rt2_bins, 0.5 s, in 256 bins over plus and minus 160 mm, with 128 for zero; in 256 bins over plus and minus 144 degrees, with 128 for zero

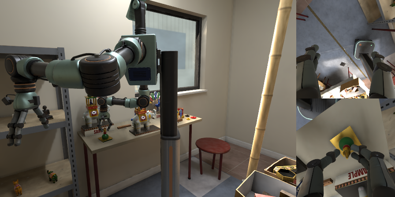R 387 -244 88, 0 0 -100, 97 24 0, 26, tips 0 -22 145, 12 21 146, -12 21 147. L 406 449 338, 1 -1 -100, 0 -100 1, 126, tips 0 75 145, 12 -74 147, -12 -74 147. Base. Camera -54 976 550, 7 -98 -17, -100 -7 -2

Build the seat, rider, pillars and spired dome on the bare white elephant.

0 129 126 128 128 128 183 201 128 128 128 128 128 128 128 128 128 128 128 128 128 128 128 0 128 128 128 128 128 128 128 128 128 128 128 128
